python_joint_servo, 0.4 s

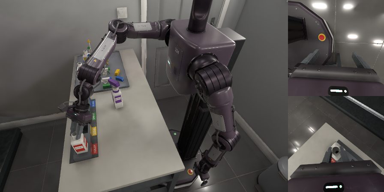R joints 98 -3 -113 63 -40 5 -65, 627 162 1005, 37 43 -83, 75 -66 -1, 25. L joints -22 21 -58 35 8 -6 59, -58 281 445, -1 0 -100, 0 100 0, 110. Torso joints 780. Base. Camera 402 613 1625, -14 -71 -69, -98 20 0
right.servo_j([1.715, -0.054, -1.976, 1.099, -0.694, 0.092, -1.132])
right.gripper.move(0.025)
left.servo_j([-0.389, 0.361, -1.006, 0.603, 0.136, -0.100, 1.026])
left.gripper.move(0.110)
torso.move(0.780)
base.move(0.000, 0.000, 0.000)

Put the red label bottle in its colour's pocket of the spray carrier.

right.servo_j([1.715, -0.052, -1.976, 1.100, -0.693, 0.093, -1.133])
right.gripper.move(0.042)
